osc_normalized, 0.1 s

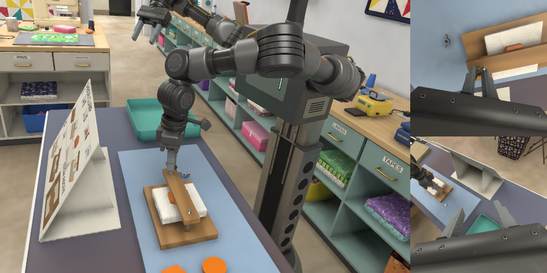R 501 -254 380, 58 40 -71, 57 -82 0, 61. L 575 149 119, 1 0 -100, 61 79 1, 14. Base. Camera 929 819 628, -50 -73 -47, -85 52 10

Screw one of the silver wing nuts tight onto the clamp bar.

[0.000, 0.000, 0.000, 0.000, 0.000, 0.000, -0.11, 0.000, 0.002, -0.007, 0.000, 0.000, 0.000, 1.00, 0.000, 0.000, 0.000]
